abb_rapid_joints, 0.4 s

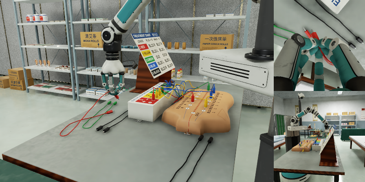R joints -43 50 84 0 45 -74, 509 423 119, 1 0 -100, -46 89 0, 6, tips 0 -14 144, 9 -4 146, 6 7 146, -6 7 147, -9 -4 146. Torso joints 767. Base. Camera -447 630 395, 91 -30 -27, -32 -95 -1
MoveAbsJ [-43.4,50.5,84.1,-0.4,44.9,-74.0], vmax, fine, tool0;
g_MoveTo 5.8;
Set_thumb [0.0,-14.1,144.4];
Set_index [8.7,-4.3,146.2];
Set_middle [6.1,7.1,146.1];
Set_ring [-6.4,6.8,146.6];
Set_little [-8.9,-4.4,146.0];
Set_torso [766.6];
Set_base [0.0,0.0,0.0];

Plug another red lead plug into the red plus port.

MoveAbsJ [-42.9,35.9,95.6,-0.2,48.2,-71.9], vmax, fine, tool0;
g_MoveTo 3.1;
Set_thumb [0.0,1.4,135.0];
Set_index [-16.6,5.5,125.3];
Set_middle [-10.6,-14.4,125.5];
Set_ring [11.1,-15.0,125.2];
Set_little [16.0,5.3,126.0];
Set_base [-0.1,0.1,0.0];
